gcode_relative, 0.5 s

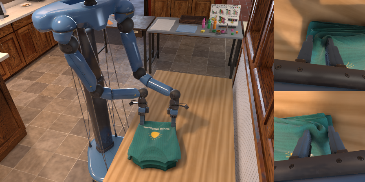R 364 80 885, 18 -23 -96, -60 74 -29, 40. L 538 220 885, 19 -23 -96, 60 -75 30, 31. Base. Camera 1268 -727 2034, -62 53 -58, 67 74 -4

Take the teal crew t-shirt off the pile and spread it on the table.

T1 G91 G1 X-6.9 Y8.2 Z8.4 A3.0 B2.5 C0.1 S53.7
T2 G91 G1 X-7.1 Y8.7 Z8.1 A3.3 B2.3 C0.1 S53.7
